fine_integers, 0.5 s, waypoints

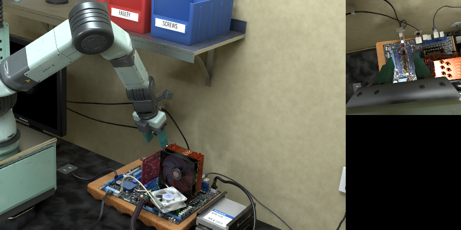R 248 412 182, -1 44 -90, 100 0 -1, 48. Camera 1194 -933 961, -51 77 -39, 82 58 7
24774,41166,18219,-19716,-19621,-4445,4845

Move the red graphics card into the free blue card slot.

25016,42560,13219,-19586,-19482,-4481,4057
